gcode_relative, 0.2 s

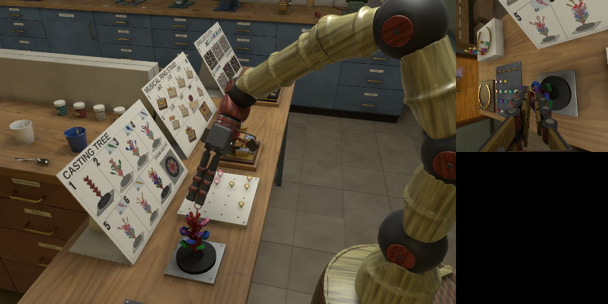R 510 -56 1019, 25 62 -75, -1 -77 -64, 7. Base. Camera 281 589 1594, 19 -81 -55, -97 -23 0

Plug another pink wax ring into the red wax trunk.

G91 G1 X0.0 Y1.0 Z-1.6 A0.0 B0.0 C0.0 S0.0
